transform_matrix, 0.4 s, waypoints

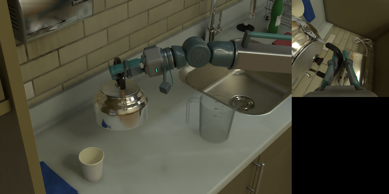R 697 787 318, 59 78 -21, -16 37 91, 12. Base. Camera -45 1420 954, 56 -57 -60, -71 -71 1
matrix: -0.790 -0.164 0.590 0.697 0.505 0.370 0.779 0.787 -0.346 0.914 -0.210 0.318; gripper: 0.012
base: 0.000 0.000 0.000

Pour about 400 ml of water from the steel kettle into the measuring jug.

matrix: -0.760 -0.095 0.643 0.607 0.582 0.343 0.737 0.727 -0.291 0.935 -0.205 0.338; gripper: 0.000
